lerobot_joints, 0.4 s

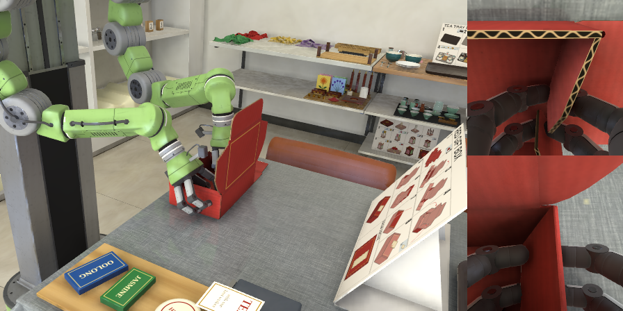R joints -25 -31 51 77 141 68 -82, 536 -68 22, 69 -1 -73, 3 -100 4, 19, tips 19 -20 130, 18 16 127, -18 16 128, -18 -22 132. L joints -13 -13 42 81 135 123 61, 490 116 20, 19 0 -98, -3 100 0, 0, tips 19 11 145, 18 -2 141, -18 -8 144, -18 6 143. Torso joints 656. Base. Camera 948 -790 551, -40 81 -42, 88 47 6
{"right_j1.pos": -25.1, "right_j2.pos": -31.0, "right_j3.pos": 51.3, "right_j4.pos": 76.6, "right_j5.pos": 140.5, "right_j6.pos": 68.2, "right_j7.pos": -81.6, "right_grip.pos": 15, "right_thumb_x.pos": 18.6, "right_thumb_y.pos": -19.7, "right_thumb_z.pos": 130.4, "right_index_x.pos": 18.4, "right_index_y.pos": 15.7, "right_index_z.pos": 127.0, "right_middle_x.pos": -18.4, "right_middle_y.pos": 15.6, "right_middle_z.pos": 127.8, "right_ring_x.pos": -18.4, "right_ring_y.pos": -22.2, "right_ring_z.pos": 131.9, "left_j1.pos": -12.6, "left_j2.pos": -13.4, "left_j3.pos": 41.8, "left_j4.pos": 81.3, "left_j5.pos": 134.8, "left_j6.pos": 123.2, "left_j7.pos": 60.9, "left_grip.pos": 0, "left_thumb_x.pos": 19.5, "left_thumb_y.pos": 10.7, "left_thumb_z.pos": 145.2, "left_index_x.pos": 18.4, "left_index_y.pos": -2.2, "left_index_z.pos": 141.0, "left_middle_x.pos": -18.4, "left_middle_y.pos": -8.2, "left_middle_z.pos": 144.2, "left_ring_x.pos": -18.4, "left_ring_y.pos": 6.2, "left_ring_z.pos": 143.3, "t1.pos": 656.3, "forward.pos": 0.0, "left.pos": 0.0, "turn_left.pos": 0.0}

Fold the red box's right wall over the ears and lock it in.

{"right_j1.pos": -19.0, "right_j2.pos": -33.1, "right_j3.pos": 50.8, "right_j4.pos": 80.0, "right_j5.pos": 154.8, "right_j6.pos": 63.1, "right_j7.pos": -84.4, "right_grip.pos": 1, "right_thumb_x.pos": 18.5, "right_thumb_y.pos": -3.3, "right_thumb_z.pos": 121.1, "right_index_x.pos": 18.4, "right_index_y.pos": -2.3, "right_index_z.pos": 117.0, "right_middle_x.pos": -18.4, "right_middle_y.pos": -3.6, "right_middle_z.pos": 116.5, "right_ring_x.pos": -18.4, "right_ring_y.pos": 1.4, "right_ring_z.pos": 115.7, "left_j1.pos": -12.2, "left_j2.pos": -13.2, "left_j3.pos": 40.4, "left_j4.pos": 80.6, "left_j5.pos": 135.7, "left_j6.pos": 121.8, "left_j7.pos": 61.4, "left_grip.pos": 0, "left_thumb_x.pos": 20.4, "left_thumb_y.pos": -6.7, "left_thumb_z.pos": 136.3, "left_index_x.pos": 18.4, "left_index_y.pos": 18.5, "left_index_z.pos": 129.4, "left_middle_x.pos": -18.4, "left_middle_y.pos": 8.6, "left_middle_z.pos": 136.6, "left_ring_x.pos": -18.4, "left_ring_y.pos": -10.0, "left_ring_z.pos": 135.6, "t1.pos": 655.9, "forward.pos": 0.0, "left.pos": 0.0, "turn_left.pos": 0.0}
